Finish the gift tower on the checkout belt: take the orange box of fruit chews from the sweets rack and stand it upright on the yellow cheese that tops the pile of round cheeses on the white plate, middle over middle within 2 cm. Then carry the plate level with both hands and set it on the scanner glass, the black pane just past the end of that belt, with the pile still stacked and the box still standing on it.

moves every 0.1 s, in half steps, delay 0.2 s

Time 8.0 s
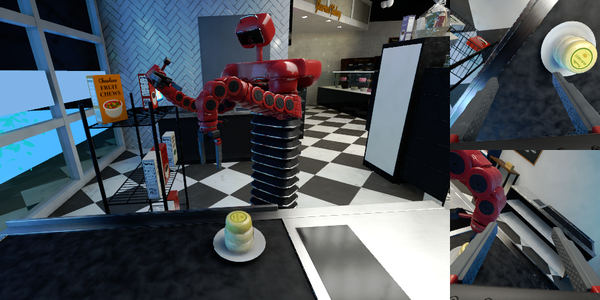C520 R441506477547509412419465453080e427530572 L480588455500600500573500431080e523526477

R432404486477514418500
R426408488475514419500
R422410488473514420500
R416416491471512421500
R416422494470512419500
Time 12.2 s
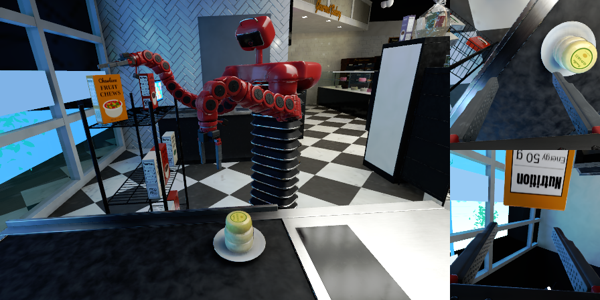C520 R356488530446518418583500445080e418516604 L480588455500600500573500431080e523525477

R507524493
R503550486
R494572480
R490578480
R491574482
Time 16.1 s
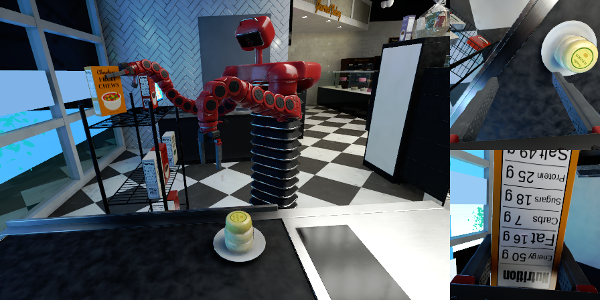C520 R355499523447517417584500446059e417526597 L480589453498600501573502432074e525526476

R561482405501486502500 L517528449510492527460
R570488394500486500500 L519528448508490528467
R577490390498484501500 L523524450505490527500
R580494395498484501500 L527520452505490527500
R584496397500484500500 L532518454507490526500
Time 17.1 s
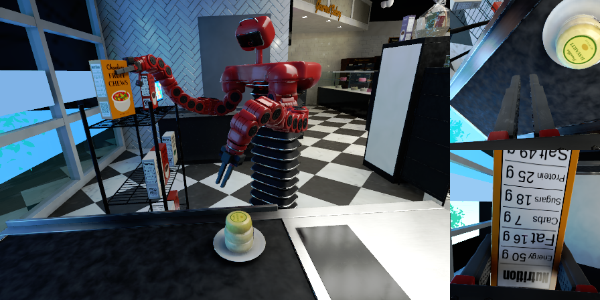C520 R388496479468517407595500468059e428523570 L491600432459591509574539445013e553544462

R602508419500480500500 L551510465505486527500e572550487
R605510422500478500500e535510440 L550506464505486527500e570536487
R610512426500476500500e534516438 L551506468504486526500e567540491
R614516430500476500500 L551504468504486526500e561550495
R612522434500476500500 L551504468503486527500e556560498
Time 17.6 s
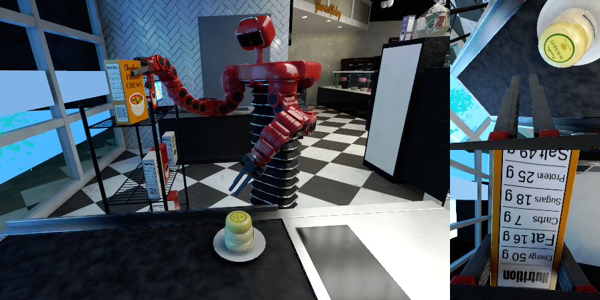C520 R411499460484517403599500484059e436525556 L502602423440580507570556455013e570553460

R612526441500476500500 L550506471503486527500
R614530445500474500500 L549508474503486527500
R614534449500474500500 L549508474502486525500
R616540451502474499500 L548508475502486525500
R615542454500474500500 L548510475502484525500
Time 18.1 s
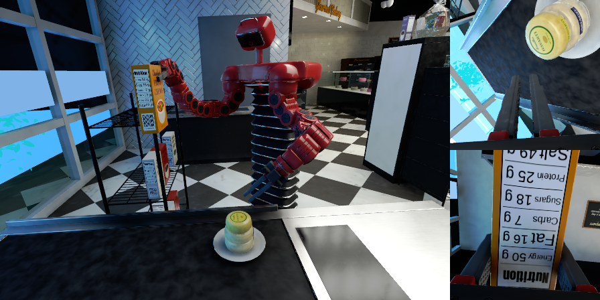C520 R437506445503517402600500503059e445529546 L513604415425566501561571464013e582567461

R614544456500476500500 L546506476502484525500
R616548460500476500500 L547504477501484523500
R614550463500476500500 L547504480501484523500
R612552465500476500500 L547504480501484523500
R612552465498478501500e543528471 L540504482499486522500
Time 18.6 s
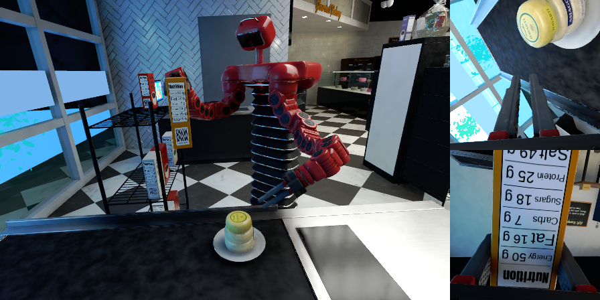C520 R463517434522518404597500523059e455537537 L524606409414551492551581472013e591579463

R612552467498480501500 L532504487501488516500
R615554468500480500500 L517500494
R611550470500482500500
R607548471500484500500
R597546474502486499500 L499496503
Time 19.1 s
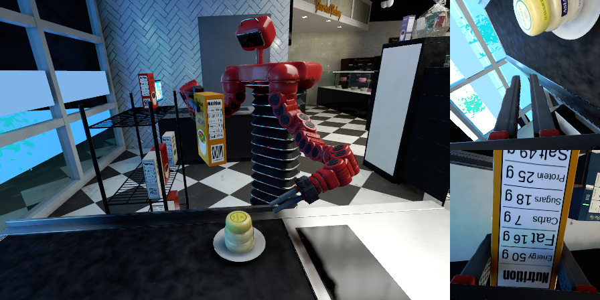C520 R489529425538517409592501538059e466544531 L531607406410541485544587476013e596585465

R573532480502488499500
R549520488
R524508497500496500500
R511502502 L499496506
hold
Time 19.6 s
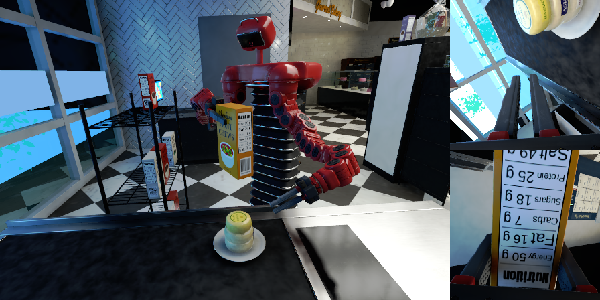C520 R505537420545517412589500546059e473547526 L531607405410541485544587476013e596585465

hold
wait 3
R497496507 L499494506
R495496508 L500494507
L500494507
L499494506498500501500
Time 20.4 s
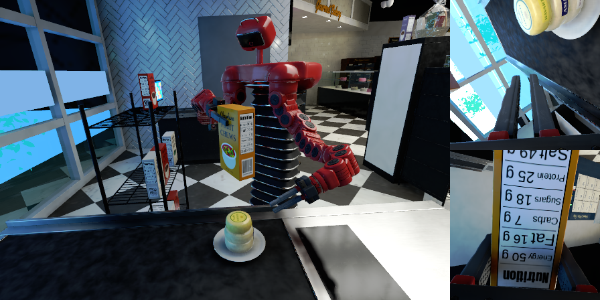C520 R505537420545517413589500546059e473547526 L531607406410541485544587476013e596585466

hold
R502496506
hold
L500498504
R499502506e497502499 L500504504e503500498
R500514504e497514499 L500516504e503512498
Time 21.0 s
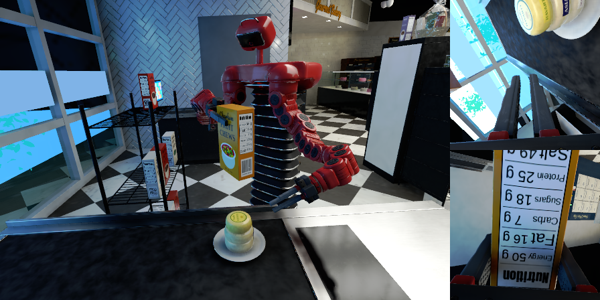C520 R505538420545517413589500546059e473547526 L530607406410541485543587475013e596585466

R500530504e498530497 L499528503e502526496
R500542504e501546497 L499542503e501540497
R500554504e501556497 L499554503e501550497
R500558504e501560497 L500558504e501554497
R500552504e501556497 L500552504e501552497
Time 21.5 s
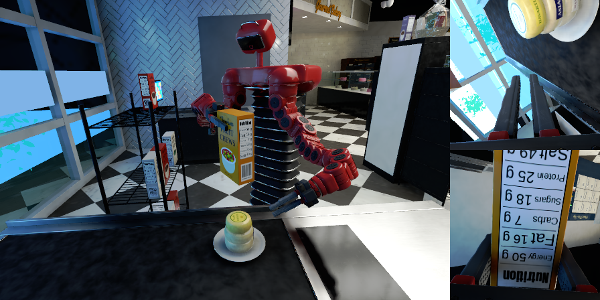C520 R504544420545517413589500546059e473555526 L530613406410541485543587475013e596592466

R499550506e499552498 L500548504e501550497
R502548506e499552498 L500548504e501548497
R500546504e501550497 L500544504e501546497
R499542506e500548496 L499544503e501544497
R499544506e498548497 L499544503e500544496
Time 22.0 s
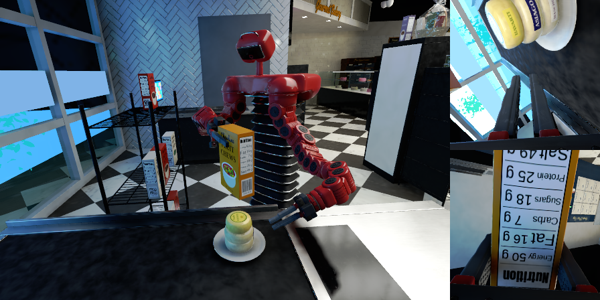C520 R505557421545517413589500546059e473567526 L531626406410541485543587475013e596605466

R500540504e500544496 L499540503e501540497
R500540504e500542496 L500538504e501540497
R500536504e500540496 L500536504e502538496
R500536504e498542497 L499538503e502540496
R500542504e498548497 L499544503e502546496
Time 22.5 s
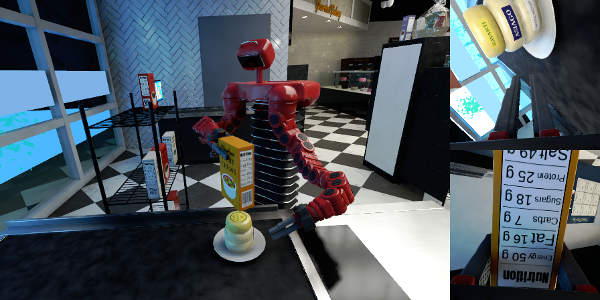C520 R505567421545517413589500546059e473577526 L531636406410541485543587475013e596615466

R500548504e501552497 L499548503e501550497
R500546504e501550497 L500546504e501550497
R500536504e498542497 L499536503e502542496
R500520504e498528497 L499522503e501528497
hold
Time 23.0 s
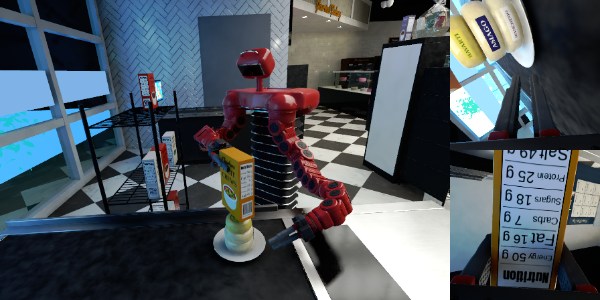C520 R504578420545517413589500546059e473588526 L530647406410541485543587475013e596626466

hold
L500498504
hold
R500498504
hold
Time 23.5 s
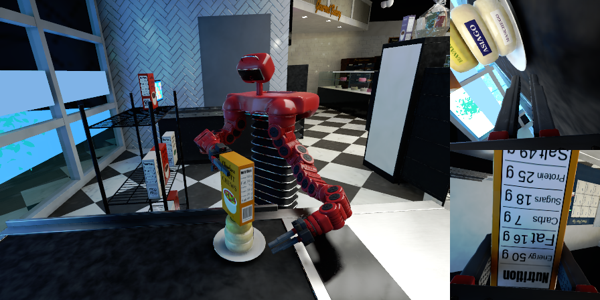C520 R504580421545517413589500546059e473589526 L530649406410541485543587475013e596628466

R502498506
R502502506
R504506507498500501500
R504508507
R504508507498500501500
R502510506
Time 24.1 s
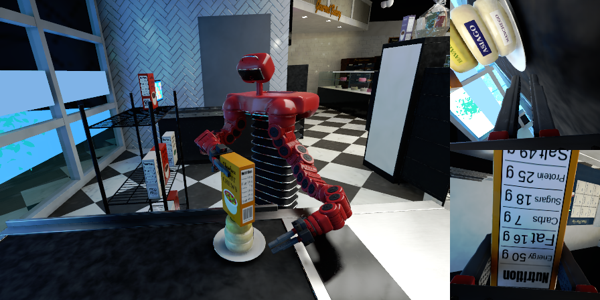C520 R505582421545517413589501546059e473591526 L530649406410541485543587475013e596628466

R502510506
R500510504
R500506504
R500496504
hold
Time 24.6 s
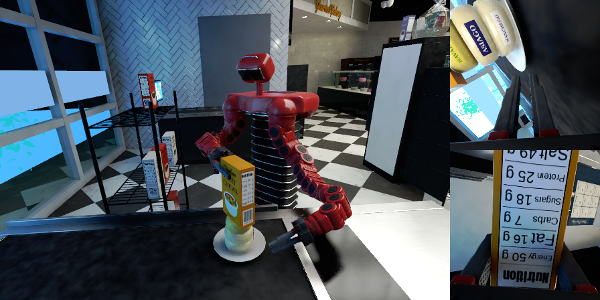C520 R505584421545517412589501546059e474593527 L531649406410541485543587475013e596628466

hold
hold
hold
hold
R500496504500500500517
hold
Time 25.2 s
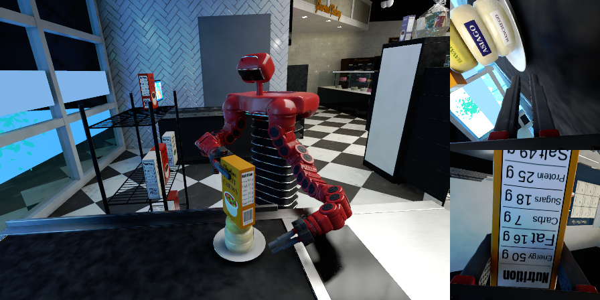C520 R505584421545517412589501546059e474593527 L530649406410541485543587475013e596628466

hold
R502498503
R500498507
R495498518
R487496532e504528510
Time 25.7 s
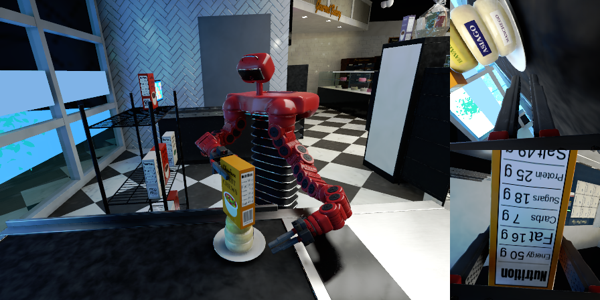C520 R505584421545517413589501546076e474593527 L530649406410541485543587475013e596628466

R475496554498500501500e509548518
R464494567e515560512
R459498578e517560515
R464500575e511546514
R471502559
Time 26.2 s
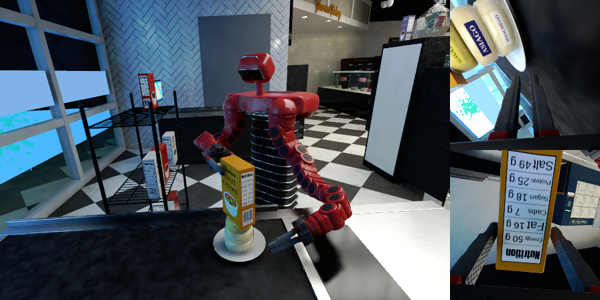C520 R500583433545517412589501546076e477603531 L530649406410541485543587475013e596628466

R481500541
R492498521
hold
hold
hold
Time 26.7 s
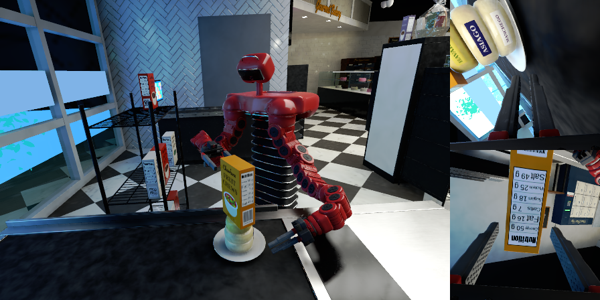C520 R495584441545517412589501546076e478607533 L531649406410541485543587475013e596628466

R494504509502500496460
R485514514506502491460
R476528518512504485460
R471540518516506480460
R470552512519508474460
R473560505522510472468
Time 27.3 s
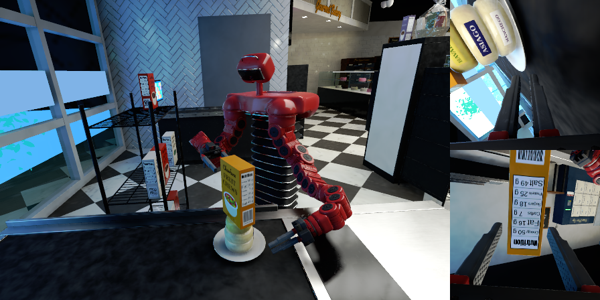C520 R492587443545518413589493544052e477610535 L530649406410541485543587475013e596628466

R476566499526512470500
R480568494526514470500
R481568493525516468500
R481568493523516469500
R482566495523516469500
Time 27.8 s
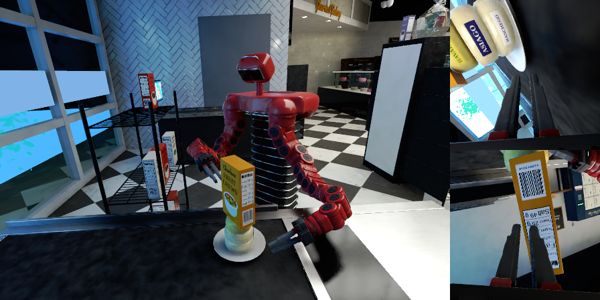C520 R486602443542524413588466533013e478617537 L530649406410541485543587475013e596628466

R482568497524516471500
R483568499523516469500
R483570499523516469500
R485568498523516469500
R487568499524516471500
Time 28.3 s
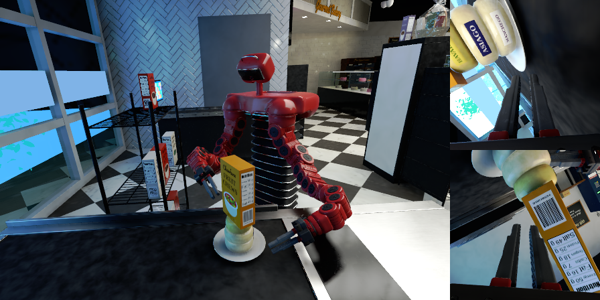C520 R482618441538531413579441513013e479623538 L530649406410541485543587475013e596628466

R489568498522516472500
R489568498522516472500
R488568496521518470500
R488568496522518472500
R492566498521518473500
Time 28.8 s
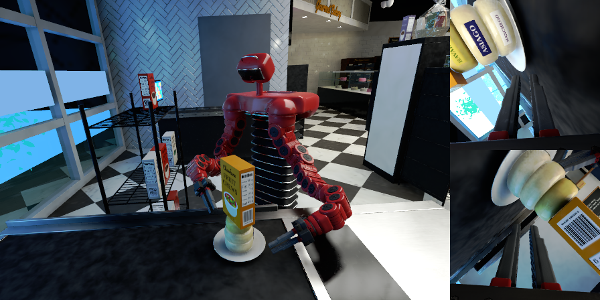C520 R480634440535538415563423492013e478628539 L531649406410541485543587475013e596628466

R491558501520516476500
R492544503514512481500
R495530503510508486500
R498514504
hold
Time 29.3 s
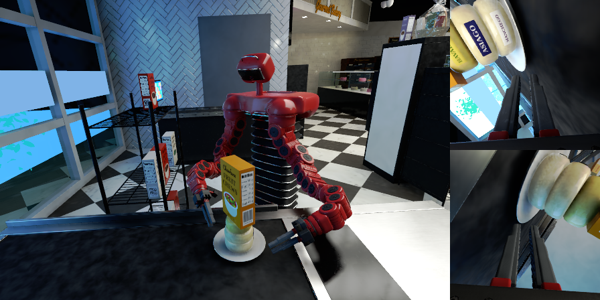C520 R478648439533544417546415473013e477631539 L530649406410541485543587475013e596628466

hold
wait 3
R500498500
hold
hold
hold
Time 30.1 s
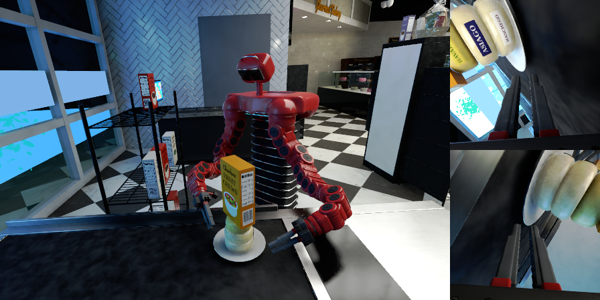C520 R477650439533545417544415471013e476631539 L530649406410541485543587475013e596628466

R507502500 L494502506
R512510497 L488510510
R521518489 L476518515
R526520486 L471522518
R528516485 L470516519
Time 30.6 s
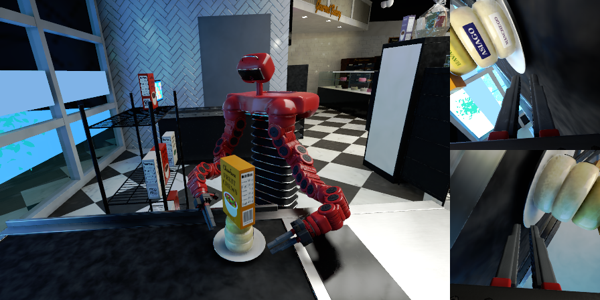C520 R479651438533545417544415471013e477632539 L529651407410541485543587475013e594630467

R525510487 L473510517
R520506490500502500500 L478504514
R515502493 L482502513
R510498496 L489500509
hold
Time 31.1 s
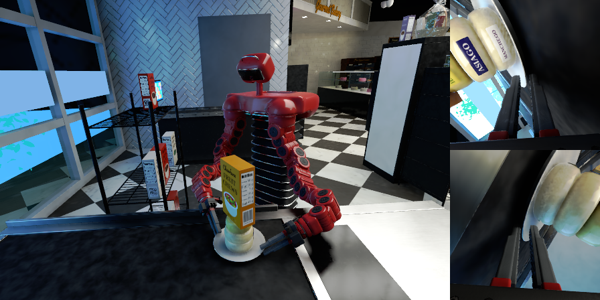C520 R485655434533545417543415471013e480633537 L523655410410541485543587475013e588635470

hold
hold
hold
R501496502497500499487 L499496503500500500487
hold
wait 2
